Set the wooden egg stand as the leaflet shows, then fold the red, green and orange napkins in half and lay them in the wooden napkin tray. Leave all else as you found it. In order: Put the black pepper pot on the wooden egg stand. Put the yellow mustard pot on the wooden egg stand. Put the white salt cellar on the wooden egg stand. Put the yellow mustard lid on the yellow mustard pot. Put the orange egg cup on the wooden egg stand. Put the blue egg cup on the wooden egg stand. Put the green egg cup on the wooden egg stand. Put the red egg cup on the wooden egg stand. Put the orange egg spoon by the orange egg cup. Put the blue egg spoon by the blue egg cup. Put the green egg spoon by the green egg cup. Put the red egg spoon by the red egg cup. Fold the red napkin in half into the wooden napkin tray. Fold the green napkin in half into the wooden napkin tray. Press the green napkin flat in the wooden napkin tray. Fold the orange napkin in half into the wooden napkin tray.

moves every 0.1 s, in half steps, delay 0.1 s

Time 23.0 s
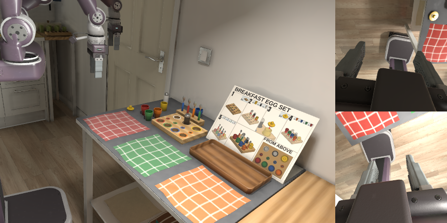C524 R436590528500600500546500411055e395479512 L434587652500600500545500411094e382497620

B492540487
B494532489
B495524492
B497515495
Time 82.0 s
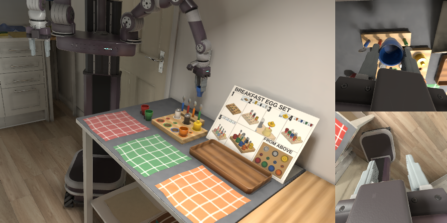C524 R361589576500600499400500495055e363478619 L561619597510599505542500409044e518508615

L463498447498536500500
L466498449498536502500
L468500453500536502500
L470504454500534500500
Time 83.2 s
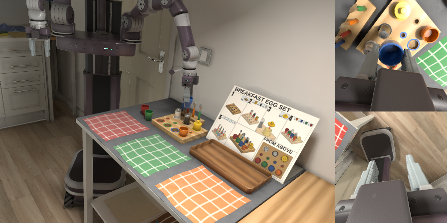C524 R361590576500600499400500496055e363478619 L543625567510599497464500407044e508512598

L475512464498536500500
L473512462498536500500
L473512464500536500500
L475516464500534500500
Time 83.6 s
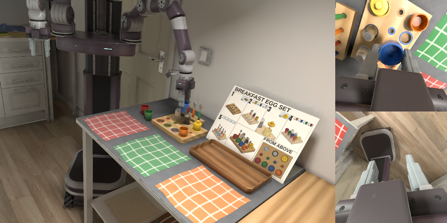C524 R361590576500600499400500496055e363478619 L538628559509599494440500420044e506516594

L475528466498528500500
L473542470498522500500
L478554480
L485558489500504500500
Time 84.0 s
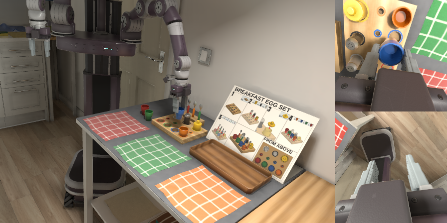C524 R361590576500600499400500495055e363478619 L532635551507599492424500435044e504522588

L494548499
L498532502
L498514502
hold
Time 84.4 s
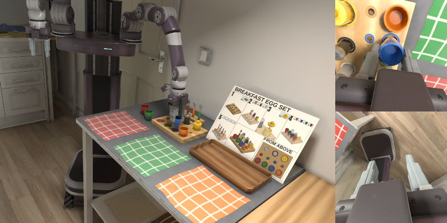C524 R361590576500600499400500495055e363478619 L531645549507599493423500436044e504531586

L498498502
hold
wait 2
L498498502
L498500502
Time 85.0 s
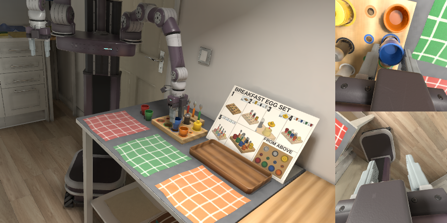C524 R361590576500600499400500495055e363478619 L531646549507599492423500436044e504532585

L498504502
L498504502
L498504502
L498506502
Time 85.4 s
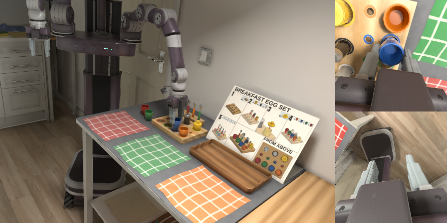C524 R361590576500600499400500495055e363478619 L531647549507599492423500436044e504533585

L498508502
L498508502
L498506502
L498506502
